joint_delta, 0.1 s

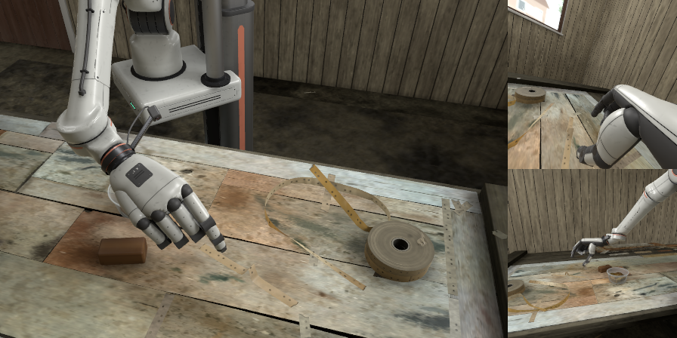R joints -59 40 89 -74 -54 94, 244 731 108, -39 38 -84, -5 90 43, 51, tips 21 17 177, 22 116 178, 9 62 105, -14 57 94, -31 55 85. Torso joints 416. Camera 450 1253 733, -39 -66 -64, -86 50 1

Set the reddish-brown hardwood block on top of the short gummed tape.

R538479515448503606501t500499500i500501500m500500500r500500500l500500499
